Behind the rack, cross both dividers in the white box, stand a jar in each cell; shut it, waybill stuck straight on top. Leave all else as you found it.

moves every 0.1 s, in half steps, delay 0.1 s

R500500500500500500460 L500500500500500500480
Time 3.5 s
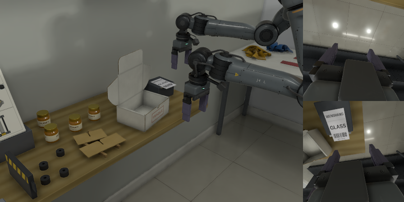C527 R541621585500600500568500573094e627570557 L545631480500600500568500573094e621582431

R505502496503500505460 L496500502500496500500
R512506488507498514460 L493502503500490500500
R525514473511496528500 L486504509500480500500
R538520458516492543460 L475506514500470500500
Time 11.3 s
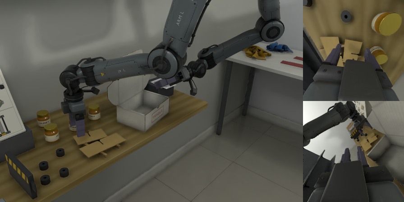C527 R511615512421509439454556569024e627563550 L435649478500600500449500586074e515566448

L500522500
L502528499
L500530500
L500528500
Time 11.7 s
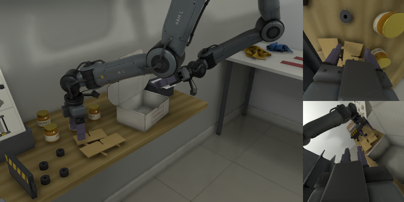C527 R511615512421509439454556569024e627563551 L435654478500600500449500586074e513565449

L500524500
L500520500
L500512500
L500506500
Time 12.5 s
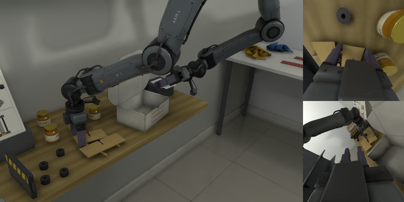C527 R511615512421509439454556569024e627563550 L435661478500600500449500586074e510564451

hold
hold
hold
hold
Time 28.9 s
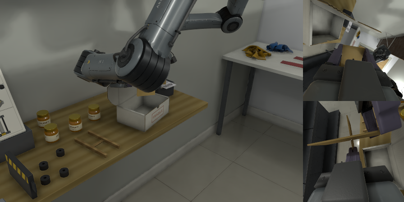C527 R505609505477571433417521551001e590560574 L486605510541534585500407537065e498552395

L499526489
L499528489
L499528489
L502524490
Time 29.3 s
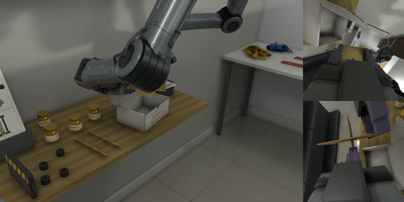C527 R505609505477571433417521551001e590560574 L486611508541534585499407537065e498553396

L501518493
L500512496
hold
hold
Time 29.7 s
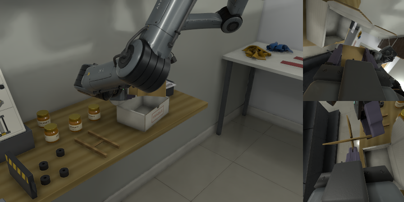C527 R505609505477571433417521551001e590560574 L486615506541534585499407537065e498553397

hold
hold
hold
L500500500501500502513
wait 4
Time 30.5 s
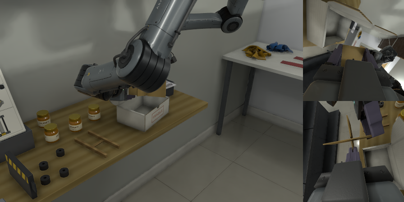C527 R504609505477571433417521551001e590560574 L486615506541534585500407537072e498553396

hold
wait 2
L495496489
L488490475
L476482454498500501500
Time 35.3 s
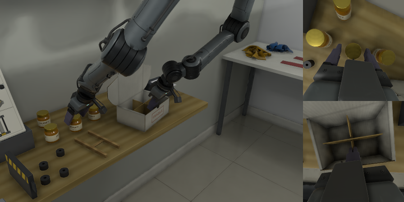C527 R504651527463590524553500585001e594567557 L426652503457586527554500584072e485554422

hold
R500502500500500500519 L500500500500500500473
hold
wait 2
R500500500
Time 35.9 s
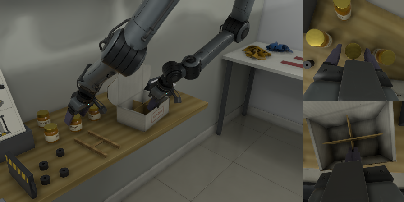C527 R504651527463590524553500585011e594567557 L426652503457586527554500584072e485554422

hold
hold
hold
hold
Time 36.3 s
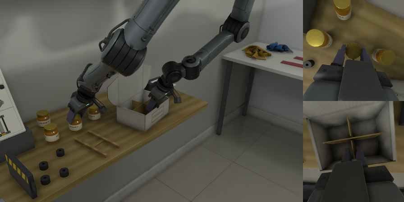C527 R504651527463590524553500585020e594567557 L426651503457586527554500584047e485554422

hold
R501484502 L500492500
R502466504500500500534 L500476500
R501446513501496502500 L498446501
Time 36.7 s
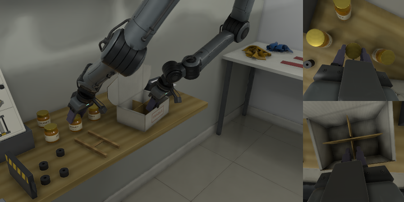C527 R504650527463590524553500585020e594567558 L426651503457586527554500584047e485554421

R504432527502490504500 L504424498
R510436555508482507500 L522420494e492482449
R517446578514476511500e539462592 L545428488
R522452594520470515500 L576448478
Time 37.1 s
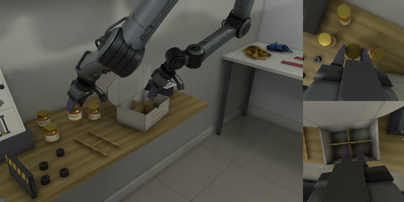C527 R505636533458588523547499588029e599563568 L428636502457586527554500584047e484551412

R522456600528468513500 L599470471
R523458602538470511500 L615486473
R521456601544470510500 L614490484
R521458596550470508500 L605492508e510500489
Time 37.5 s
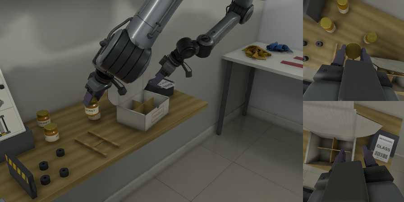C527 R510626555444577529526483595054e605552589 L449628497457586527554500584047e489549399

R520462590554472506500 L595496533
R513468571546478503500 L583498565
R510476550534484502500 L576500588
R506486532521492501500 L569500605
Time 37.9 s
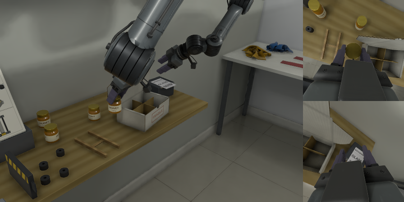C527 R514617574433561542508450586054e608544597 L470627504457586527554500584047e491552403

R502494514509496500500 L564502609
L562502610
R501500502 L562500608e515516612
R500500500 L555500594
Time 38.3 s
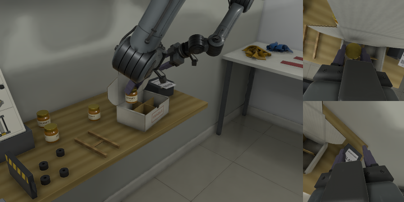C527 R515615578431557544504442581054e609542598 L485628528457586527554500584047e493559426

L544500575
L532500549
L519498531
L506498513
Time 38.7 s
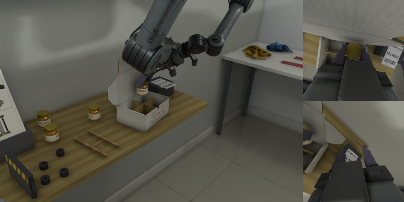C527 R515615579431557544504442581054e609542598 L495628545457586527554500584047e497561444

L502500504
hold
hold
hold
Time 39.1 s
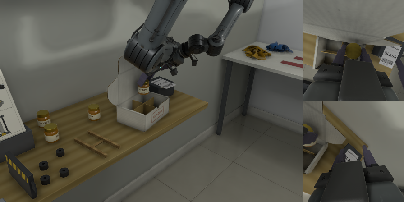C527 R515615578431557544504442581054e609542598 L495628547457586527554500584047e498561446

L499504498
L497512499
L498528501
L499542503
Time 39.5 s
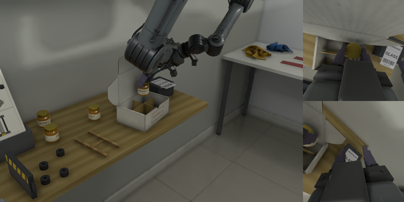C527 R515615578431557544504442581054e609542598 L495630547457586527554500584047e498561446

L500552500
L500556500502502499500
L502556499
L502550499500500500500
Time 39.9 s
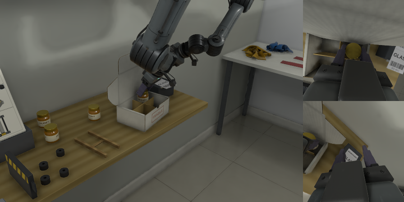C527 R515615578431557544504442581054e609542598 L495642547458586528554500584047e502562448

L500538500
L500526500
L500514500
L500508500500500500511
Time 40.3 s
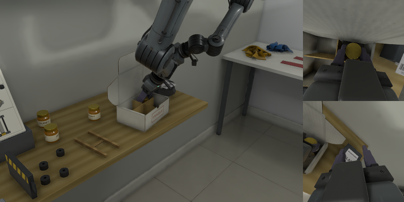C527 R515615578431557544504442581054e609542598 L495650547458586527554500584047e505563451

hold
hold
hold
hold
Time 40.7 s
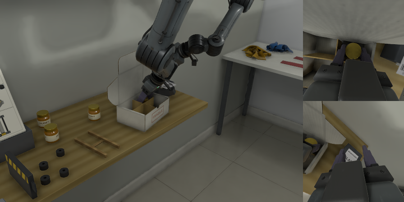C527 R515615578431557544504442581054e609542598 L495651547457586527554500584056e506563452

hold
hold
hold
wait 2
L500486500
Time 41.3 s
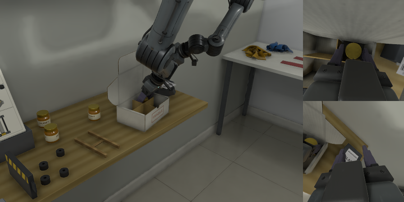C527 R515615578431557544504442581054e609542598 L495651547458586528554500584058e506563452

L499468498e481496487
L494446492498502501500e468494473
L486434480497508499514e464494455
L472448449494518496500
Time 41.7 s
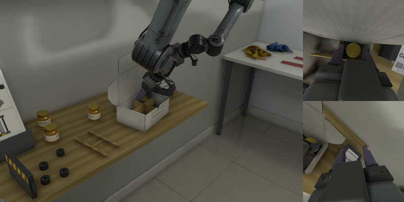C527 R515615579431557544504442581054e609542598 L495644546458586528555500584058e502562449

L456472421491526495500
L446490399491532495500
L440500391490536493500e481482379
L438502386490538493500e481472388
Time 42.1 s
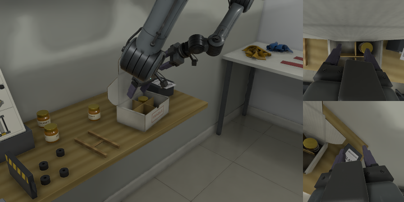C527 R515615578431557544504442581054e609542598 L486636530466589530569502572072e496561427

L437502388492538493500e478464400
L438502392497540493500e469454411
L437502399499540494500e463446425
L430502422502540495500
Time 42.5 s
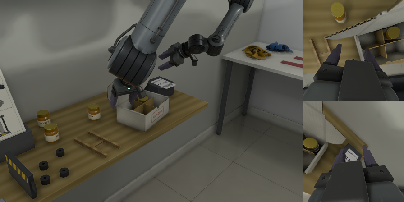C527 R515615579431557544504442581054e609542598 L473636505480592534588502548072e490553404

L424500456505540496500
L423502501507540497500
L426504539508540498500
L434508575511542499500
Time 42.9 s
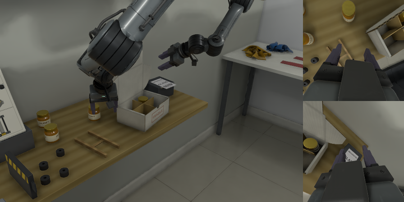C527 R515615578431557544504442581054e609542598 L456636495494591541598498519072e482544400

L443512595512540501500
L459514596511534504500
L475512583508528503500
L486510555505520502500
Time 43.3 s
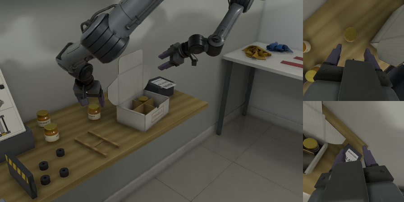C527 R515615579431557544504442581054e609542598 L444639514507587548599498488072e474545423

L489506534504512503500
L495504513
L499502503
hold
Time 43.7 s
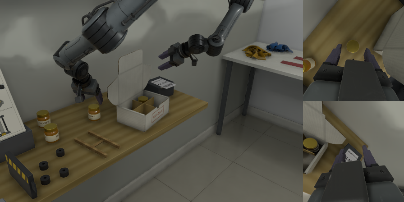C527 R515615579431557544504442581054e609542598 L441640522511586550597500478072e472543435

hold
hold
L500506504
L502516510
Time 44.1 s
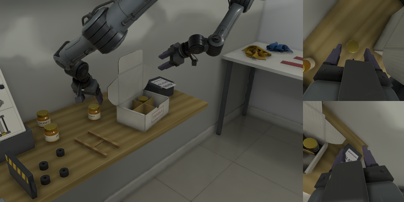C527 R515615578431557544504442581054e609542598 L441640522511586550598500478072e472544435

L505526515
L505536515
L502538510
L500532504500500500473
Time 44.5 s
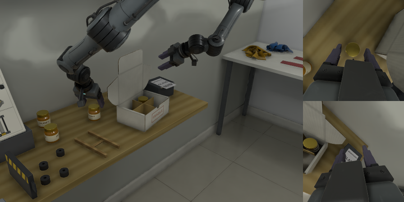C527 R515615578431557544504442581054e609542598 L443647525511586550597500478072e474545442

L498524501
L500514500
L500508500
hold
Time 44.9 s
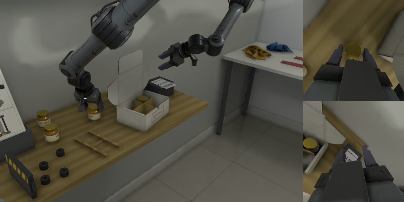C527 R515615578431557544504442581054e609542598 L442651526511586550597500478057e476545449

L500500500
hold
hold
hold
L500488500
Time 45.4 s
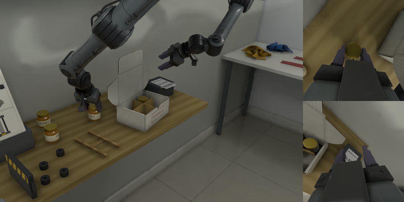C527 R515615578431557544504442581054e609542598 L442652526511586550598500478048e476545450

L500472500499498498500
L497446499499490498500
L497422495500482500500
L501416473500472500500
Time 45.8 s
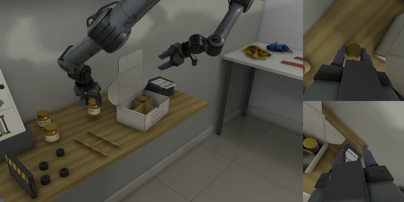C527 R515615579431557544504442581054e609542598 L442643526509586550599499483048e474545442

L508424450500464500500e507498378
L518446421502460499500e520496367
L529468401502458499500e536492364
L547484397502458499500e546488372
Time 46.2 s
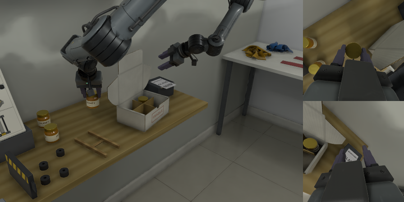C527 R515615579431557544504442581054e609542598 L445629511494586550599500512048e476545415

L560490410503458501500e550484390
L571494445502458499500
L578496483502458499500
L575500529500456500500
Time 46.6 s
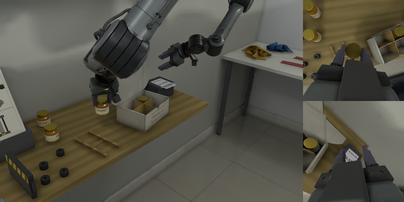C527 R515615578431557544504442581054e609542598 L458627495478586546590500544048e487542391

L572502564500456500500
L567502592500458500500
L563502605500460500500e523560606
L551500600501464502500
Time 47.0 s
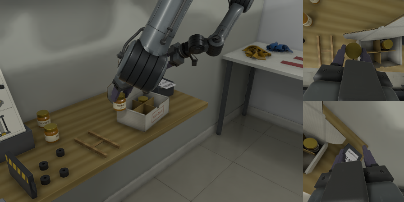C527 R515615578431557544504442581054e609542598 L474628510465586536570499571048e497554400

L541500582501470502500
L530500554500480500500
L518500534500490500500
L505500515500496500500
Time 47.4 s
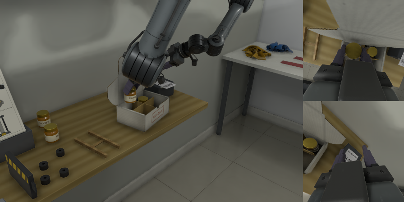C527 R515615579431557544504442581054e609542598 L482628525458586528555500583048e498561421

hold
hold
hold
hold
L500504500
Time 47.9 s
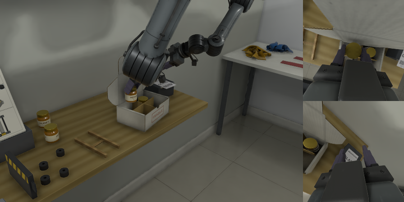C527 R515615578431557544504442581054e609542598 L482628527458586528554500584048e498561424

L500512500501498502500
L500528500
L498540501
L500552500
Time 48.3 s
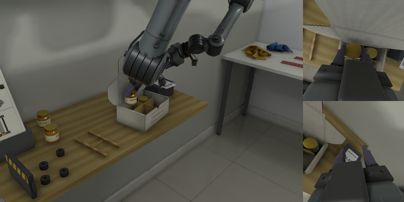C527 R515615579431557544504442581054e609542598 L482633527457586527553500585048e498562425

L500556500
L500556500
L500550500e508504518
L500538500
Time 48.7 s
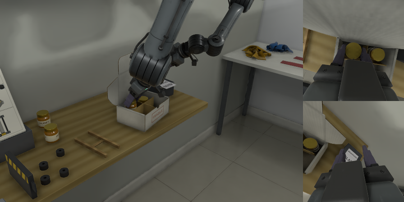C527 R515615578431557544504442581054e609542598 L482645527457586527553500585048e502564428

L498524501
L500514500
L500508500500500500510
L500504500
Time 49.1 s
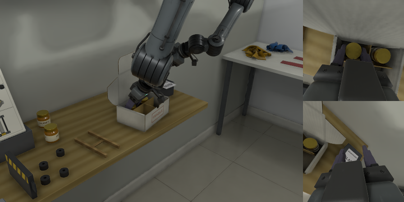C527 R515615578431557544504442581054e609542598 L482650527457586527553500585048e503564430

hold
hold
hold
hold
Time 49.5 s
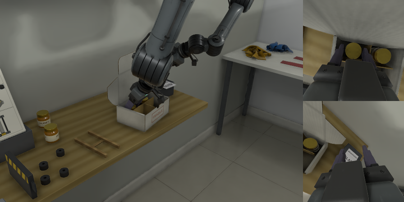C527 R515615578431557544504442581054e609542598 L482651527457586528553500585058e504564431

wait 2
L500486500
L499468498
L496448491
L492438482497498499514
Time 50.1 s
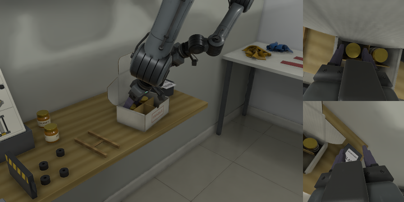C527 R515615579431557544504442581054e609542598 L482646526457586528553500585058e503564429

L477448456496496497500
L463468427496496495500
L449488400493496494500e502484411
L442498395495494494500e509482412
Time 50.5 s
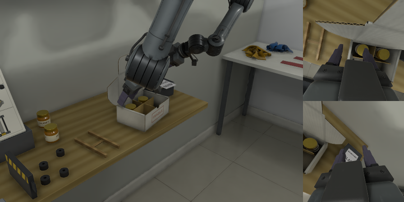C527 R515615578431557544504442581054e609542598 L476636514459588524551501586071e500561417

L432502402495494494500e515482424
L423504415496496495500
L407506433
L396508447
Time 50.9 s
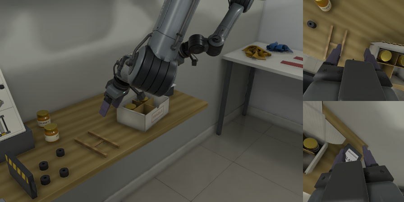C527 R515615578431557544504442581054e609542598 L460636493461590520548502587072e503558401

L386508465501500502500
L380508474504502505500e463488515
L378508480505504506500e456486519
L380508479506504508500
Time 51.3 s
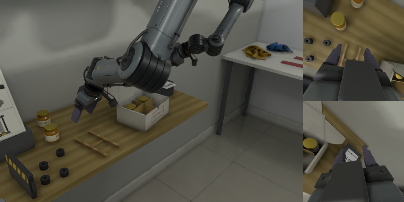C527 R515615579431557544504442581054e609542598 L435638485460589522549501587072e499555400

L398508484506504508500
L419506487505504506500
L445502490
L466500494501502502500
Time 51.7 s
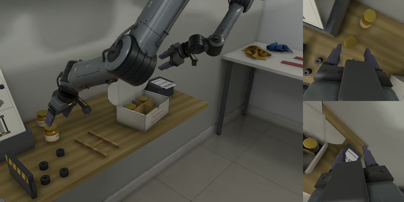C527 R515615578431557544504442581054e609542598 L413640481456586527552500585072e491553406

L486502498
hold
hold
hold
hold
